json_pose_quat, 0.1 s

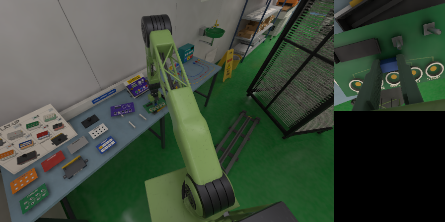R 849 19 60, 1 0 -100, 30 -96 1, 25. Base. Camera 15 171 934, 63 -20 -75, -30 -95 0
{"arm": {"position": [0.849, 0.019, 0.060], "rotation": [0.002, 0.989, 0.150, 0.004], "gripper": 0.025}, "base": [0.000, 0.000, 0.000]}

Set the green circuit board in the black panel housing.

{"arm": {"position": [0.860, 0.010, 0.060], "rotation": [0.002, 0.985, 0.173, 0.004], "gripper": 0.017}}
